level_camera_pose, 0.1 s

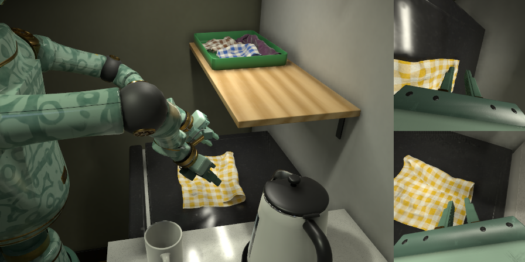R 40 600 784, 56 79 24, 61 -19 -77, 25. L 46 595 1010, 70 66 26, 68 -73 5, 25. Base. Camera 679, -1 48 87, 100 1 0
R510650446556579524561481423025 L511649502570566526568427505025 B500500500

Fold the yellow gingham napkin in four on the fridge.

R508648446556580523559481422025 L509647503569569524571430498025
